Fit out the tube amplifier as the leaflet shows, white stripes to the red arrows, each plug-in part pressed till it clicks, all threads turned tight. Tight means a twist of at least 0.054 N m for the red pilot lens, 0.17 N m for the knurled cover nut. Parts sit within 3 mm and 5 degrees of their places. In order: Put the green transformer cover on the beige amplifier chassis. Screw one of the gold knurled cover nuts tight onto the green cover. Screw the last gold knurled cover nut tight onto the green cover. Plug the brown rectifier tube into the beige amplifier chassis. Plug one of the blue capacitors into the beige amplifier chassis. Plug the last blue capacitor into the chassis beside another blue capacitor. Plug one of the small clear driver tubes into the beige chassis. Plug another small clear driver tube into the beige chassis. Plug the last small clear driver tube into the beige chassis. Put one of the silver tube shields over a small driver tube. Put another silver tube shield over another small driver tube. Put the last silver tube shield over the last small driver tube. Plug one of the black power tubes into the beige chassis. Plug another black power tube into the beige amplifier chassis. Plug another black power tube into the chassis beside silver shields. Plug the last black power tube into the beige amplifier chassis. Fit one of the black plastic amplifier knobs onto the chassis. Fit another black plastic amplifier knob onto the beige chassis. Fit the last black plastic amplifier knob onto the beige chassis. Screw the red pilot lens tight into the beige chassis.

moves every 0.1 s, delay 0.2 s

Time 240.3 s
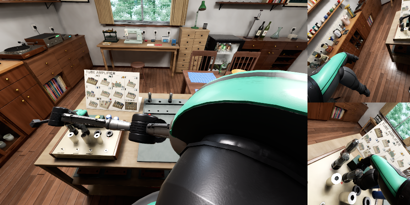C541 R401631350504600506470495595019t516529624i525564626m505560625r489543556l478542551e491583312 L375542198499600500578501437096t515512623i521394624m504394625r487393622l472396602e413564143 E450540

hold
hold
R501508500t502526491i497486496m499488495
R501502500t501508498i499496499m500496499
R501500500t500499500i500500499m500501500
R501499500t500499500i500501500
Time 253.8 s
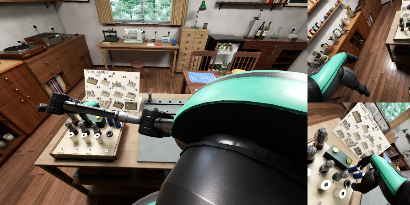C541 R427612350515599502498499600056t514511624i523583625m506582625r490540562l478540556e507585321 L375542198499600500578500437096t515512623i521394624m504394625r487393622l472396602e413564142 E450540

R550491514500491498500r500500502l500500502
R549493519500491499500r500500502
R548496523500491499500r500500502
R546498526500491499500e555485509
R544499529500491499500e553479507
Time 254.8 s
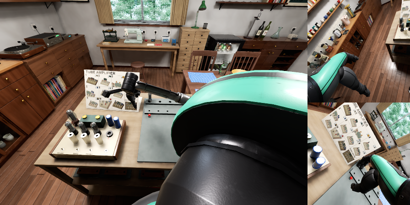C541 R476608376517598508464499593056t515511624i524583625m507582625r490540566l479539560e562572330 L375542198499600500578500437096t515512623i521394624m504394625r487393622l472396602e413564142 E450540

R523508546501491500500
R519509548501491500500
R516512549501492500500
R512514549501492500500
R509516549500491499500
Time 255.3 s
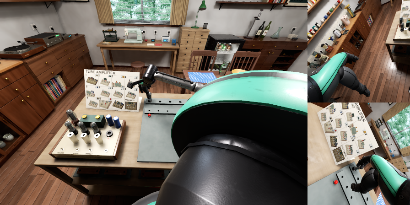C541 R489612401516598511448499585056t515511624i524583625m507582625r490540566l479539560e567565332 L375541198499600500578500437096t515512623i521394624m504394625r487393622l472396602e413564142 E450540

R506519549501491499500
R503522546501492499500
R499523539501493500500
R497523530501493500500
R497522518501495499500
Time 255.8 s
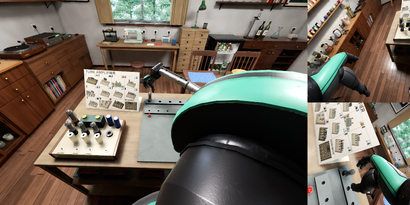C541 R493622427516598512435501576056t515511624i524583625m507582625r490540566l479539560e550570336 L375541198499600500578500437096t515512623i521394624m504394625r487393622l472396602e413564142 E450540

R496519508
R497511502501499500500
R498503500501499500500
hold
hold
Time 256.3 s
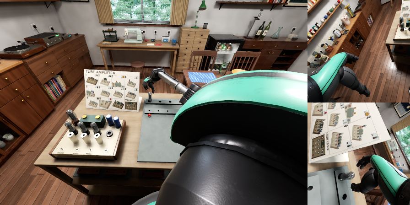C541 R492630434515598514430500572056t515511624i524583625m507582625r490540566l479539560e541570337 L375541198499600500578500437096t515512623i521394624m504394625r487393622l472396602e413564142 E450540

hold
hold
R500508500t500505500i500495500m500495500
R501517500
R501522500t500505500i500495500m500495500
R500522500t500504500i500495500m500495500
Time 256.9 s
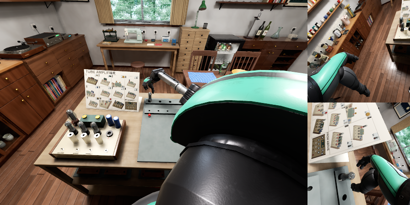C541 R492633434515598514430500572052t515513624i524580625m507580625r490540566l479539560e539571337 L375541198499600500578500437096t515512623i521394624m504394625r487393622l472396602e413564142 E450540

R500517500t500504500i500495500m500495500
R500511500t500504500i500495500m500495500
R500505500t500504500i500495500m500495500
Rt500504500i500495500m500495500
Rt500505500i500495500m500495500
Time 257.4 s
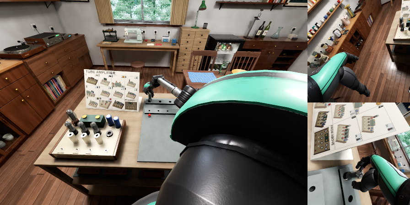C541 R492642434515598514430500572038t515520625i524572625m507572625r490540566l479539560e534572337 L375541198499600500578500437096t515512623i521394624m504394625r487393622l472396602e413564142 E450540

Rt500505500i500495500m500495500
Rt500505500i500495500m500495500
Rt500505500i500495500m500495500
Rt500500499i500495500m499500500
Rt500508498i499497499m500496498
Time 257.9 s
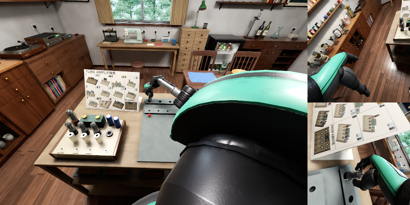C541 R491642434515598515430500571025t515525625i524565625m507565626r490540566l479539560e534572337 L375541198499600500578500437096t515512623i521394624m504394625r487393622l472396602e413564142 E450540

Rt502522493i498492497m499490495r500501498l500500498
R500499500t503534488i497487495m499485494r500500497
R500496500t503532488i498486495m499485494l501500497
R500491500i498485495r500500497
R500485500m500484493r500500497l501501497
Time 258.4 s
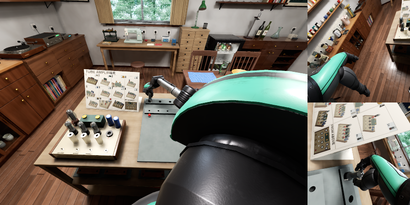C541 R492642434515598514430500572021t515528624i523564625m505565625r490540564l479539558e535572337 L375541198499600500578500437096t515512623i521394624m504394625r487393622l472396602e413564142 E450540

R500481499t503531488r500500497
R500478492500502500500t503532487i498484494m500483492r500500497l500500498
R498476482500504500500r500500497l500500498
R495475469500505500500t503534485i497483493m499482491l500500498
R491474460499506500500m499482492r500501498l500501498
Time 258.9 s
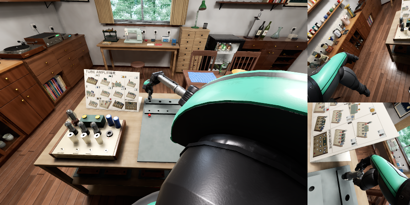C541 R492633432515598515432500573021t515528624i524563625m506565625r490540559l479540554e545572336 L375541198499600500578500437096t515512623i521394624m504394625r487393622l472396602e413564142 E450540

R488473455499508501500l500501498
R485474453499508501500
R482476452499508500500r499501499l500501499
R480477453498508500500e507496499
R478478454498508500500
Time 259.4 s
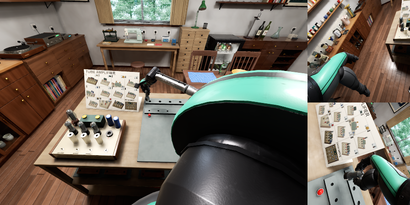C541 R486619410516598513442499582021t515528624i523563625m507565625r491541557l479541552e561570332 L375541198499600500578500437096t515512623i521394624m504394625r487393622l472396602e413564142 E450540

R476480454499508499500r500502499
R473482454499508499500
R471483456499508500500
R468486457499508500500
R466489458499508500500
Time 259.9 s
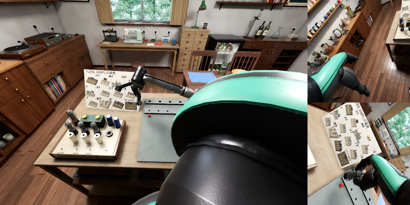C541 R474608384518598510455499589021t515528624i523563625m507565625r490543556l478542551e555574332 L375541198499600500578500437096t515512623i521394624m504394625r487393622l472396602e413564142 E450540

R463492459499508500500
R461495460499508499500
R459501463499508499500
R458509466499508500500
R460519470500508500500e457508487
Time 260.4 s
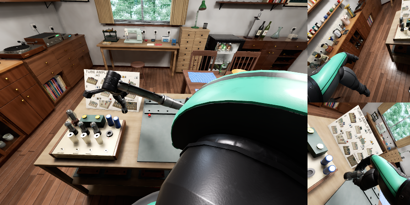C541 R455603362520598507470500595021t515528624i523563625m507565625r490543556l478542551e531583329 L375541198499600500578500437096t515512623i521394624m504394625r487393622l472396602e413564142 E450540

R464528476500508500500
R474533484500507500500
R485535491500505500500
R493530496500503501500
R498521499500502501500
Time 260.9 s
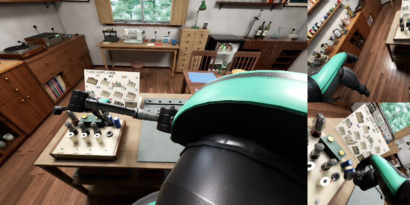C541 R437616349521598504484500599021t515528624i523563625m507565625r490543556l478542551e514588321 L375542198499600500578500437096t515512623i521394624m504394625r487393622l472396602e414564142 E450540

R500510500
R500503500
hold
hold
R501500500
